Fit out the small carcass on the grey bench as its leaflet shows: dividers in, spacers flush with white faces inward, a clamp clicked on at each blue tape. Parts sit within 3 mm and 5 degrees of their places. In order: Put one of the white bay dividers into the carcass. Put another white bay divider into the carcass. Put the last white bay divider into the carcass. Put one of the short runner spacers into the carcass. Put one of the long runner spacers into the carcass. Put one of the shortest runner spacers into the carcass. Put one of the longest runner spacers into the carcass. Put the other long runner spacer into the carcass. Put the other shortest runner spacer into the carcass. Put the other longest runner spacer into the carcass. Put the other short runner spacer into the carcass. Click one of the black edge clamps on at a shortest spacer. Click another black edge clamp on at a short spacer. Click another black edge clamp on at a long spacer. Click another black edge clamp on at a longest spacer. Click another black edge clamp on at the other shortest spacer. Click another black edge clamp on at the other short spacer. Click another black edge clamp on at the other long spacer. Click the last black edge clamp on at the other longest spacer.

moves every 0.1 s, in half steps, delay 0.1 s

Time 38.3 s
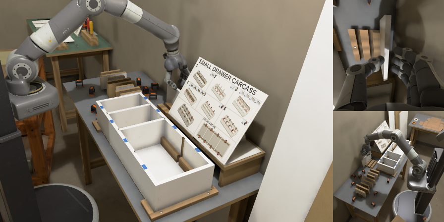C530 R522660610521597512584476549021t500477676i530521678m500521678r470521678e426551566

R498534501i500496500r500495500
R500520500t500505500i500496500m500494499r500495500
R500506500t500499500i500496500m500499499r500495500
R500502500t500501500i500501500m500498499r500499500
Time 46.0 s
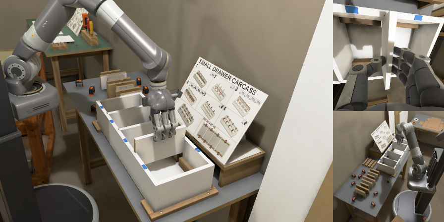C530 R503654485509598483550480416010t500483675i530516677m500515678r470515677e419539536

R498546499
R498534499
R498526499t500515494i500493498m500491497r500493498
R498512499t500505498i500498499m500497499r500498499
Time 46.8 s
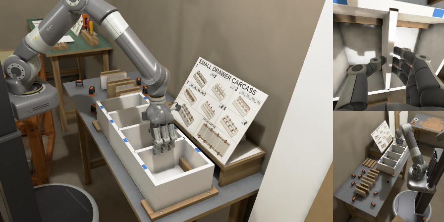C530 R502667485510598482550480416014t500480676i530518678m500517678r470517678e424543535

Rt500496500
Ri500502500m500504500
Rr500502500
Rt500499500i500501500
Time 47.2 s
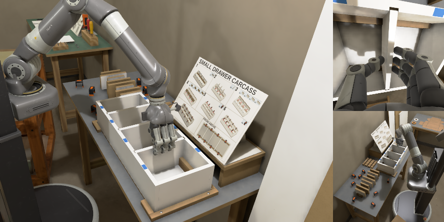C530 R502667485510598482550480416022t500477676i530521678m500522678r470521678e424543535

Rt500499500
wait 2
R500472500
R499444502
R493428517
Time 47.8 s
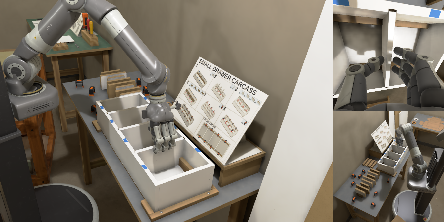C530 R503663485510598482550480416024t500476676i530522678m500523678r470522678e423542536

R488428538502500501500
R479448565503500503500
R471472585505500503500m500499499
R470486597505500503500
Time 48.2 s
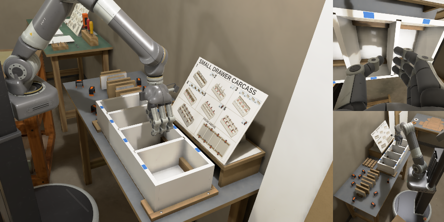C530 R499650496509598484550482415024t500476676i530522678m500523678r470522678e414535540

R467490601505502505500
R465494600
R467496599505500503500
R467496599507500504500
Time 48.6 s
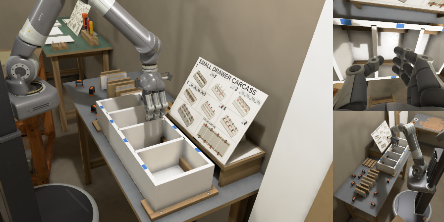C530 R491648518507599487550485415023t500476676i530522678m500522677r470522678e405530547

R467496599505500503500
R467496599505500503500
R465496598505500503500
R465498598505500503500
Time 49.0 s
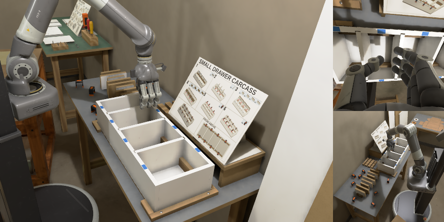C530 R484647541505599491550489414023t500476676i530522678m500522677r470522678e397526552

R467500599505500503500
R467502599505500503500
R467504599505500503500
R466508596505500503500
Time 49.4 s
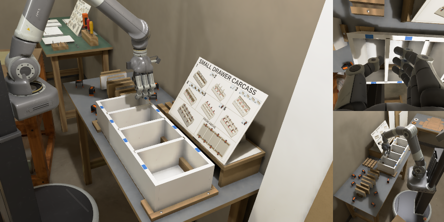C530 R476647563503600494550493414023t500476676i530522678m500522677r470522678e392525556

R466510596505500503500
R468514597505500503500
R468518597505500503500
R468526597505500503500
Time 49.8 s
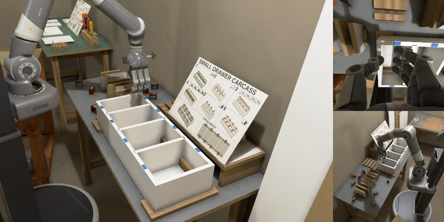C530 R469650585501600497550497413023t500476676i530522678m500522677r470522678e390525562

R469530593506500502500
R469536591506500502500
R471540585506500502500e515516531
R478536567506500502500
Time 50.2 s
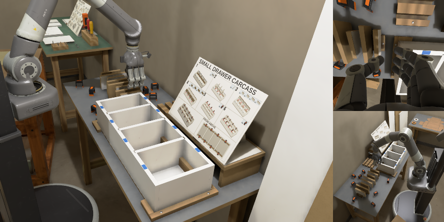C530 R462658606499600501550501413023t500476676i530522678m500522677r470522678e391528570

R484526543
R492514523
R497506510
R499502502502500501500
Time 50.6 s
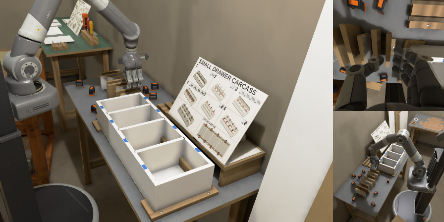C530 R458663614498600502550503413023t500476676i530522678m500522677r470522678e393531575

hold
hold
hold
R500516500
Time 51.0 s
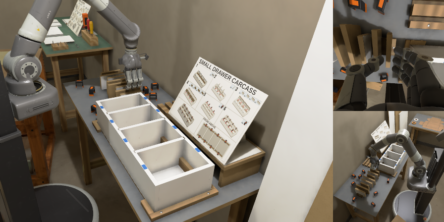C530 R458663615498600503550504413023t500476676i530522678m500522677r470522678e393531574

R500536500
R500544500
R500544500t500504500i500497500m500497500r500497500
R500540500t500505500i500496500r500496500
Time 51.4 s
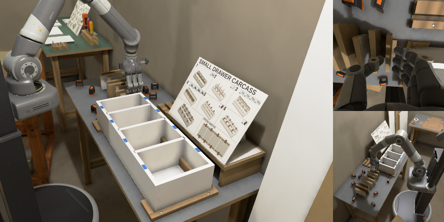C530 R459670615498600503550504413023t500476676i530522678m500522677r470522678e396533577

R500534500m500496500r500496500
R500520500t500505500i500496500m500496500r500496500
Rt500499500i500496500r500496500
R500502500t500501500i500501500m500501500r500501500
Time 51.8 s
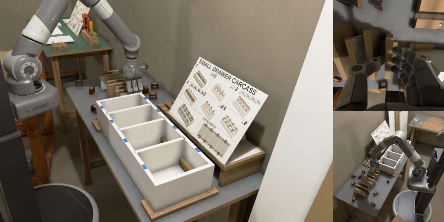C530 R459676615498600503550504413015t500479676i530518678m500518678r470518678e399537580

Rt500506498i500499499m500499499r500499499
R500502500t500511496i500497499m500497499r500497499
Rt500513495i500494498m500494498r500494498
hold
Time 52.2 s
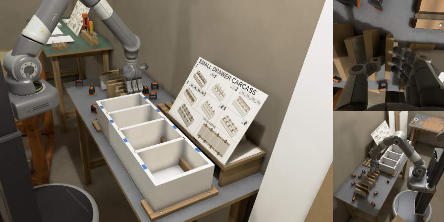C530 R459677615498600503550504413014t500481676i530518678m500518678r470518678e400537580

Rr500493498
R500496500i500494498m500494498
R500472500
R500440500
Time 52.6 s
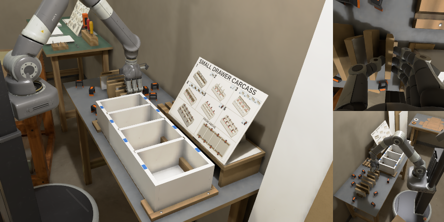C530 R459676615498600503550504413014t500481675i530518678m500518677r470518678e399537580

R501412498
R501396496500502500500
R505392491500506500500
R509396484500512500500
